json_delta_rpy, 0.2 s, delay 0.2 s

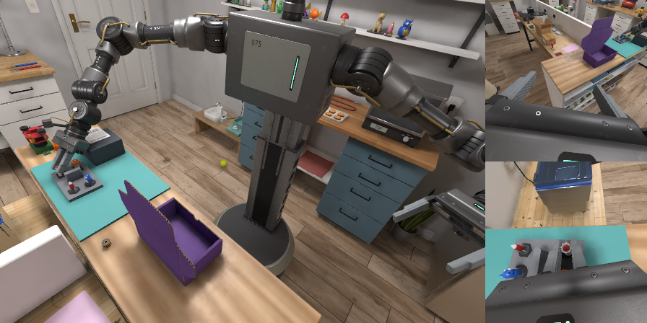R 629 -503 934, 71 5 -70, 7 -100 1, 19. L 403 494 1155, 68 -60 -42, -71 -68 -17, 110. Base. Camera 816 311 1510, -68 -37 -63, -54 83 9

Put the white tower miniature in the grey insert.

{"right": {"grip": 0.28}}
